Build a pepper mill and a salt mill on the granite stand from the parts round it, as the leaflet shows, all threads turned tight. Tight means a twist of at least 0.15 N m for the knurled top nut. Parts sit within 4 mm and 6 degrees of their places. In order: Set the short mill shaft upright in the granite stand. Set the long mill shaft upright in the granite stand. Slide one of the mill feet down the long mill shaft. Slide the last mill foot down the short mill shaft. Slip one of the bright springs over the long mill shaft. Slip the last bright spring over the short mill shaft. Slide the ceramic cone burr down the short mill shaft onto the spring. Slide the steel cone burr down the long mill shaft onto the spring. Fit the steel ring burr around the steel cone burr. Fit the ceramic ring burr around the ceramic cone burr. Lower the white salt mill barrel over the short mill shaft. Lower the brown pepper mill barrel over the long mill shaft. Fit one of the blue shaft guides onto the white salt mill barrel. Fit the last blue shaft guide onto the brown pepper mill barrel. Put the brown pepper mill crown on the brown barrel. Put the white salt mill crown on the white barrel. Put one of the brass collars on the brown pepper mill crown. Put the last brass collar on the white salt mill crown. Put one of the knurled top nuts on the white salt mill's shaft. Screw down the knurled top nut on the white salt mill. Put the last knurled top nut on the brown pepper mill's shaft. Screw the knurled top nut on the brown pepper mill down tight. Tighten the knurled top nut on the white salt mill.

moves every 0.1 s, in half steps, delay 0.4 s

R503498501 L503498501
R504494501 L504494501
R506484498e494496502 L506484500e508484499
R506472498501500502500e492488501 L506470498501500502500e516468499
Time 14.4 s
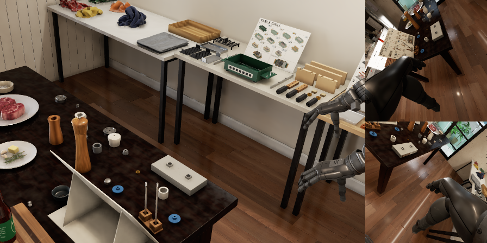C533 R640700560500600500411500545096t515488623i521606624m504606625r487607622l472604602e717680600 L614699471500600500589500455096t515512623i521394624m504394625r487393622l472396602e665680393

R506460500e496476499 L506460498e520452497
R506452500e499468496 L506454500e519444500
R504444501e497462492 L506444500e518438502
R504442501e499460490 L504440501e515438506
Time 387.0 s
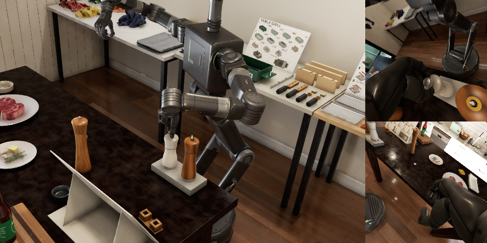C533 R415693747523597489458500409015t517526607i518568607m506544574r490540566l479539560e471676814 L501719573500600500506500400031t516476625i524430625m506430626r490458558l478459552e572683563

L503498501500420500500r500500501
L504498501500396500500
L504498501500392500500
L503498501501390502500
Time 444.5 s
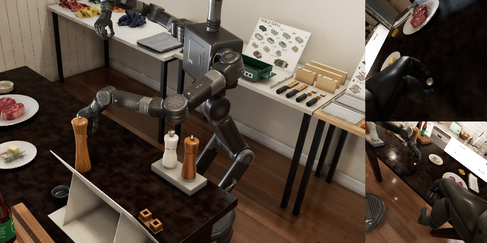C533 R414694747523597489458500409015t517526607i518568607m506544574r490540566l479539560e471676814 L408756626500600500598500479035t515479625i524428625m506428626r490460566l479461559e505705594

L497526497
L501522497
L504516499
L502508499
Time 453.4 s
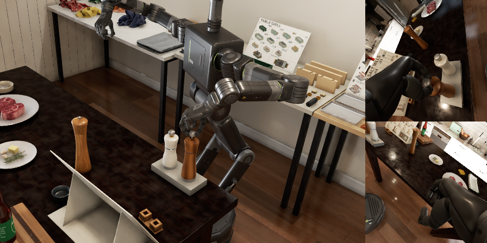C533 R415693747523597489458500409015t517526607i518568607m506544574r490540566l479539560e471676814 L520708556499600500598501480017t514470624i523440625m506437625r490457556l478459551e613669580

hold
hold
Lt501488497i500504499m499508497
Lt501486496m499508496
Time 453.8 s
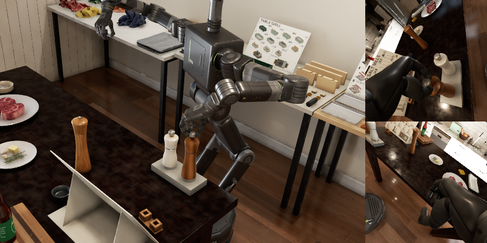C533 R415693747523597489458500409015t517526607i518568607m506544574r490540566l479539560e471676814 L520708556499600500598501480017t514470624i523440625m506437625r490457556l478459551e613669580

Lt502485496i499505498m500509496
L499502498500518500500m500509496
L499502498500548500500
L499502498499574498500t501485496
L499500496499584498500
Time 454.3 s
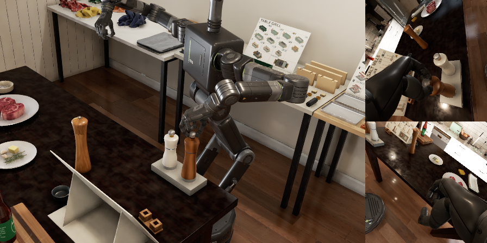C533 R415693747523597489458500409015t517526607i518568607m506544574r490540566l479539560e471676814 L520709556499600500598501480016t514470624i524441625m506437625r490457556l478459551e613669580

L499500496500584500500
L499502498500584500500
L500498500500568500500
L500494500501538497500t499486496
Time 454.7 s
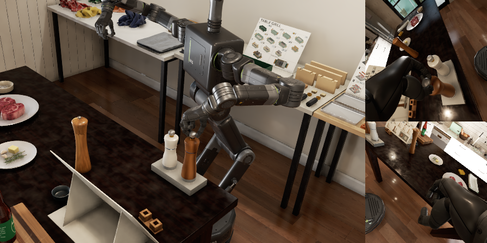C533 R415693747523597489458500409015t517526607i518568607m506544574r490540566l479539560e471676814 L521709556500600499581500442016t516469624i523440625m506437624r490457556l478459551e605672574

L499492498
L500494500500502500500t498491497i500503499m500507497
Lt499489497i500504499
Lt499487496m500508496
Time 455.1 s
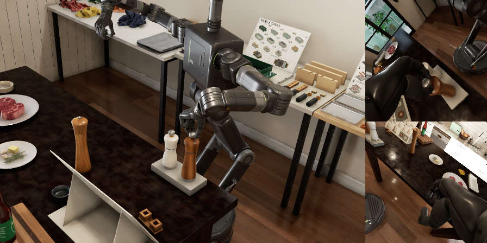C533 R415693747523597489458500409015t517526607i518568607m506544574r490540566l479539560e471676814 L521709556499600500548500412016t516470624i523440625m506437624r490457556l478459551e594676569

Lt500485496i499505499m500509496
hold
L498498501i499506499m500510496
L498500501t500485495i499506498
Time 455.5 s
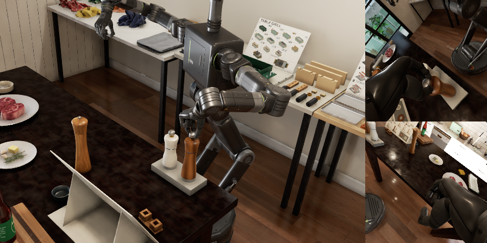C533 R415693747523597489458500409015t517526607i518568607m506544574r490540566l479539560e471676814 L521709556500600500547500412016t515470624i524441625m506437625r490457556l478459551e594676569

hold
L501500502t499490497i499503499m499508497
L500500500
L500500500
hold
Lt500495499i500501500m500504499
Lt501500500i501500500m501500500
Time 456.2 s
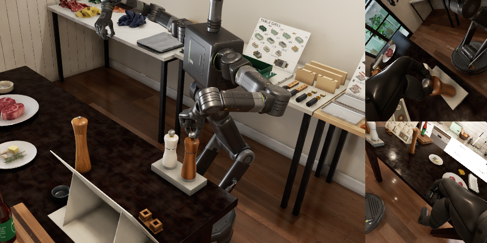C533 R415693747523597489458500409015t517526607i518568607m506544574r490540566l479539560e471676814 L521709556499600500547500412016t515470624i524441625m505437625r490457556l478459551e594676569

Lt500501500i500499500m500499500
Lt500501500i500498500m500498500
Lt500502500i499497500m500498500
Lt500503500i500497500m500497500
Lt500505500i500492500m500495500r500501504l500500502
Lt500503500m500497500l500501503
Lr500502507l501502506
Lm501500500r500501504
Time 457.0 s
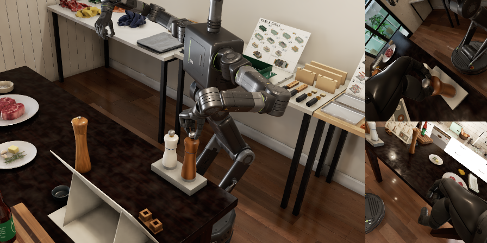C533 R415693747523597489458500409015t517526607i518568607m506544574r490540566l479539560e471676814 L521709556499600500547500412022t515473624i524438625m506434625r490457556l478459551e594676569

Lr500500504l500500503
L497498497r500500502l500500502
L496496495500478500500r500500502l500500502
L497496497500438500500r500500502
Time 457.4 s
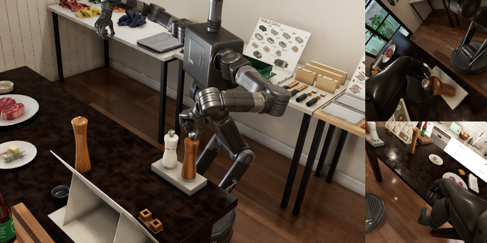C533 R415693747523597489458500409015t517526607i518568607m506544574r490540566l479539560e471676814 L521709556499600500547500412031t515476624i524431625m506431625r490459562l479460556e594676569

L500498500500406500500r500501502
L503498501500394500500e587470550
L503498501501390502500
L499498503501392502500
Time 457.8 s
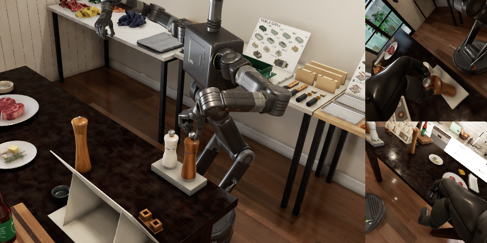C533 R415693747523597489458500409015t517526607i518568607m506544574r490540566l479539560e471676814 L520709555500600500562500422031t515476624i524431625m507431625r490459565l479460559e597675570

L498498501501396502500
L496498501499404503500e536468536
L496498499499408503500
L496498501500410500500
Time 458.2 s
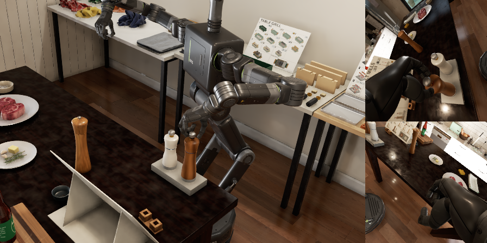C533 R415693747523597489458500409015t517526607i518568607m506544574r490540566l479539560e471676814 L521709555500600500599500485031t515476624i524431625m507431625r490460566l479460559e613668580

L497500499502410499500
L497500499500406500500e472504476
L497500497501398502500
L497498497501392502500
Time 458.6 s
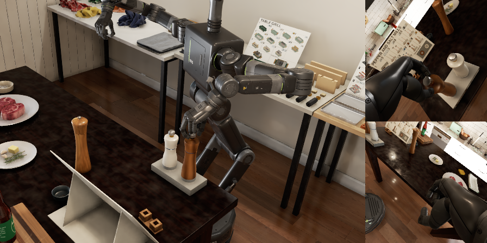C533 R415693747523597489458500409015t517526607i518568607m506544574r490540566l479539560e471676814 L520708555500600500591501541031t515476624i524431625m507431625r490460566l479460559e618664585

L497500497500394500500
L497500499499422498500
L497500499499462498500
hold
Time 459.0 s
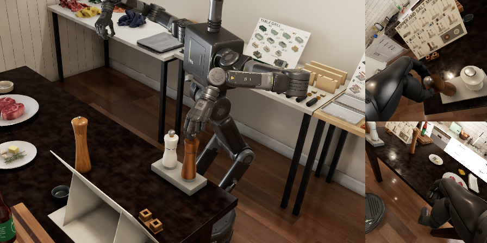C533 R415693747523597489458500409015t517526607i518568607m506544574r490540566l479539560e471676814 L520708555499600500537500593031t515476624i524431625m507431625r490460566l479460559e609665578

Lt500499500i500501500m500501500
Lt500495500i500505500m500505500
hold
Lt500495500i500505500m500505500
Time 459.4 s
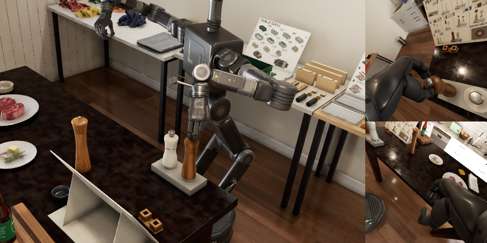C533 R415693747523597489458500409015t517526607i518568607m506544574r490540566l479539560e471676814 L520708555499600499503501600031t515476624i524431625m507431625r490460566l479460559e599672571

Lt500496500i500505500m500505500
Lt500501500i500501500m500505500
Lt500501500m500505500
Lt501494499i499504499m500501499
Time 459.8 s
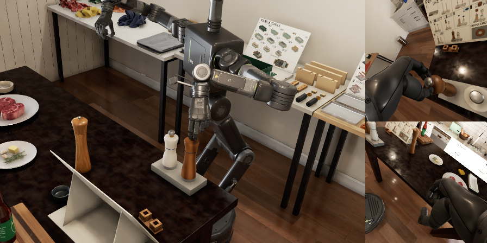C533 R415693747523597489458500409015t517526607i518568607m506544574r490540566l479539560e471676814 L520708555499600499503501600022t515472624i524435626m507436625r490460566l479460559e599672571

Lt501487497i499507498m500502498r500500497l500500498
Lt501487497
Lt501487496i499507498m499504498r500500497l501500497
Li498508498m499505498r500500497
Ll501499498
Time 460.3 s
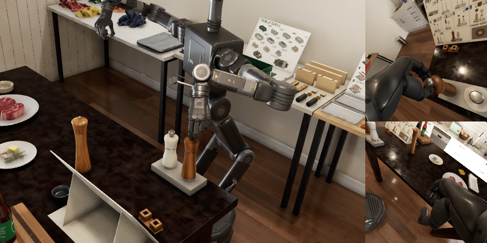C533 R415693747523597489458500409015t517526607i518568607m506544574r490540566l479539560e471676814 L520708555499600499503501600019t515472625i524437626m507439625r490460566l479460559e599672571

L500500500500528500500t501488497r500500497l500500498
L500500500502570499500t501487496i499509497r500500497l500500498
L503500501502598499500t501486496l500500498e589438567
L503500501500608500500t502484495i499510497m500505498r500499497l500499498
L502500499499604503500t502483495m500506498l500499498
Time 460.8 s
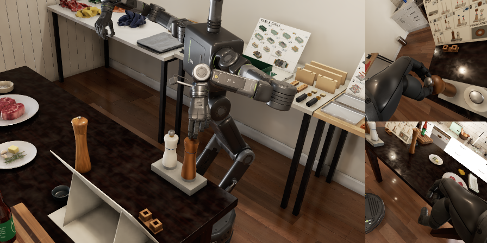C533 R415693747523597489458500409015t517526607i518568607m506544574r490540566l479539560e471676814 L520708555499600499504501600017t515470624i524436626m506439624r491460561l479460555e601671572

L499500498499596503500i498510497r499499498
L497500497501590502500i498511497r499499499l500499499e517512511
L497500497500592500500l500499499
L499500496500590500500e486542479
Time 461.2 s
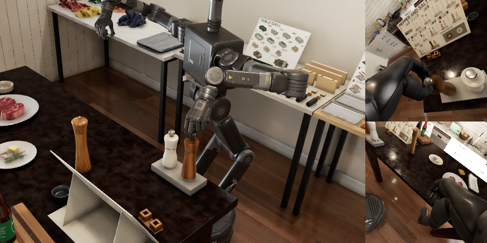C533 R415693747523597489458500409015t517526607i518568607m506544574r490540566l479539560e471676814 L520709556501600500557499582017t515470624i524437625m506439624r491460558l479460553e613662581

L499500498500596500500r500498499
L499500498500602500500
L499500498500606500500
L497500499500608500500
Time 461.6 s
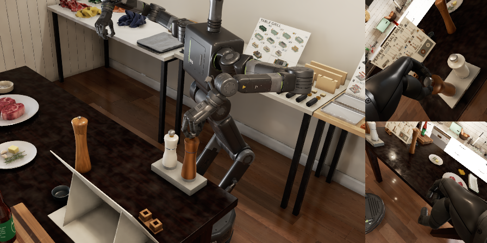C533 R415693747523597489458500409015t517526607i518568607m506544574r490540566l479539560e471676814 L520709555500600500597500523017t515470624i525437626m506440625r490459557l478458551e617665584

L497500499500608500500
L497500499498604501500
L500500500497570499500
L500500500499530498500
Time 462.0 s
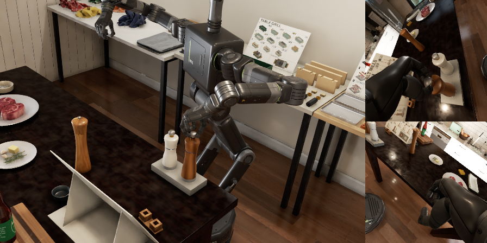C533 R415693747523597489458500409015t517526607i518568607m506544574r490540566l479539560e471676814 L521709555500600500593500463017t515470624i525437626m506440625r490457556l478458551e609671577

hold
hold
hold
hold
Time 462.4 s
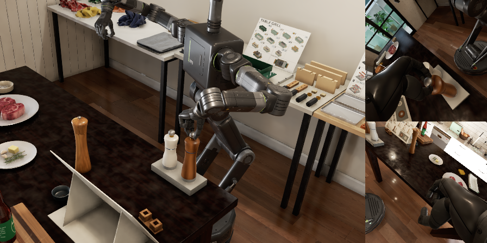C533 R415693747523597489458500409015t517526607i518568607m506544574r490540566l479539560e471676814 L520709555499600500548500412017t515470624i525437626m506440625r490457556l478458551e593676568

hold
hold
hold
Lt501491498i498506498m500503499
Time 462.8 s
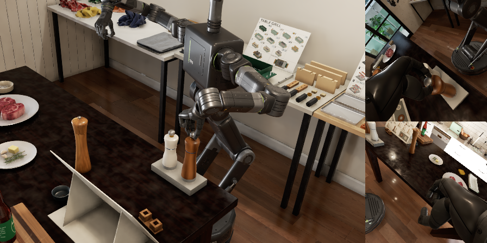C533 R415693747523597489458500409015t517526607i518568607m506544574r490540566l479539560e471676814 L520709555499600500547500412017t515470624i525437626m506440625r490457556l478458551e593677568

Lt500499500i500501500m500501500
Lt500501500i500499500m500499500
Lt500501500i500498500m500498500
Lt500501500i500498500m500497500
Lt500502500i500497500m500497500
Lt500505500i500495500m500493500r500501502l500501501
Lt501504500r500502506l501502505
Lr500501505l500501504
Lr500501503l501502504
Lr500500502l501502503
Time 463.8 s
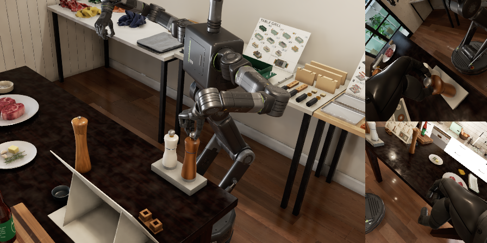C533 R415693747523597489458500409015t517526607i518568607m506544574r490540566l479539560e471676814 L520709555500600500548500412024t514473624i524433626m506436625r490457556l478458551e593677568

L499498498r500500502l501501503
L499498498500482500500i499501499r500500502
L500498500500442500500r500500502
L501498502500408500500r500500502l500500501
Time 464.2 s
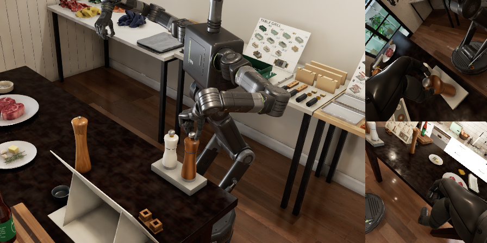C533 R415693747523597489458500409015t517526607i518568607m506544574r490540566l479539560e471676814 L520709555500600500548500412031t515476624i524430626m506430625r490459562l479461557e593677568

L503498501500396500500l500500501e587468550
L501498502500394500500r500501501l500500501
L499498503501394502500r500501501
L498498501499394503500e555464549
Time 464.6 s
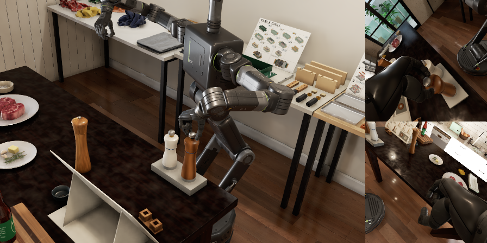C533 R415693747523597489458500409015t517526607i518568607m506544574r490540566l479539560e471676814 L520709555500600500568500427031t515477624i523431625m506430625r490459564l479461558e597675570

L496498501499402503500
L496498501499408503500
L498498501501412502500e506474513
L497498499500412500500
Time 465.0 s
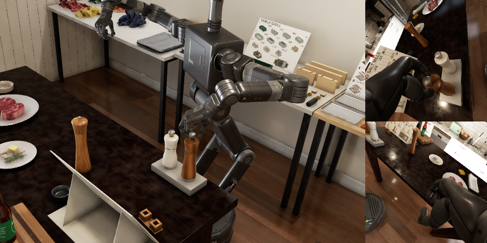C533 R415693747523597489458500409015t517526607i518568607m506544574r490540566l479539560e471676814 L521709555500600500600500492031t515477624i523431625m506430625r490460566l479461559e613668580

L495500498500406500500
L495502498500400500500
L497500497500394500500
L497498497500392500500
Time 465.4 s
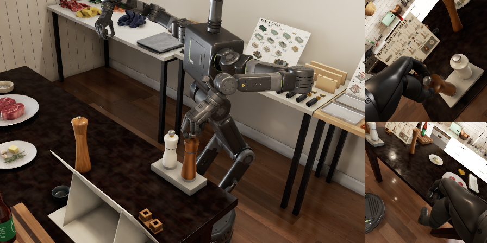C533 R415693747523597489458500409015t517526607i518568607m506544574r490540566l479539560e471676814 L521709555500600500585500553031t515477624i523431625m506430625r490460566l479461559e618662586

L497500499500418500500
L499500498502458499500
L502500499501488497500
Lt500499500i500499500
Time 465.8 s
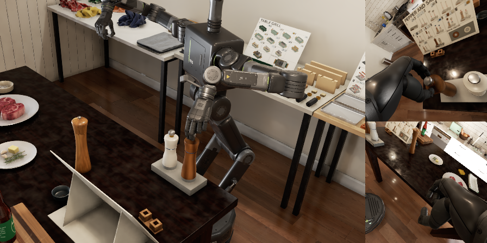C533 R415693747523597489458500409015t517526607i518568607m506544574r490540566l479539560e471676814 L520709555499600500530501595031t515477624i523431625m506430625r490460566l479461559e610664579

Lt500495500i500503500m500504500
hold
Lt500495500m500504500
Lt500495500i500503500m500504500
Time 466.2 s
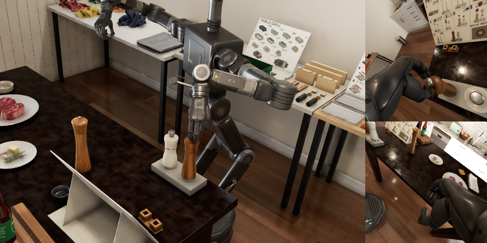C533 R415693747523597489458500409015t517526607i518568607m506544574r490540566l479539560e471676814 L520708555499600500503500600031t515476624i523430625m506430625r490460566l479461559e599671571

Li500503500m501504500
Lt500501500i500504501m501504501
Lt500499499i500499500m500499500
Lt500491498i500502499m500502499r500500499l500500499
